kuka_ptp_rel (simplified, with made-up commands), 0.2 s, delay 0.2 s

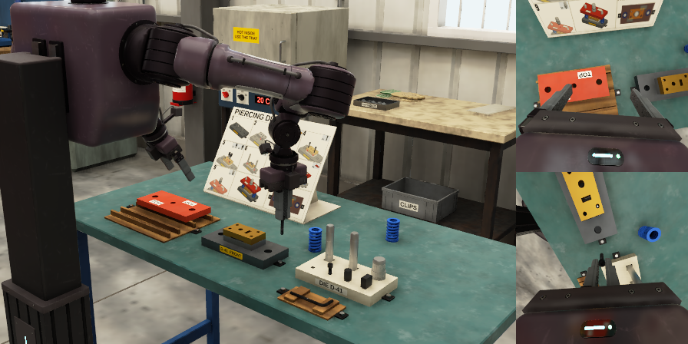R joints 70 59 -91 111 -76 -16 -116, 395 -247 142, 0 0 -100, 97 -25 0, 12. L joints 12 47 -38 127 -61 -60 -78, 412 134 169, 49 -12 -86, -25 -97 0, 110. Torso joints 905. Base. Camera -762 -1141 724, 73 61 -31, 64 -76 0

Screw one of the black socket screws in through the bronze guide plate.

R: PTP_REL {A1 3.89, A2 -9.87, A3 -4.49, A4 -1.17, A5 1.35, A6 1.56, A7 -9.83}
R: GRIP(0.3)
L: PTP_REL {A1 -0.09, A2 0.13, A3 -0.09, A4 -0.03, A5 0.46, A6 0.05, A7 -0.32}
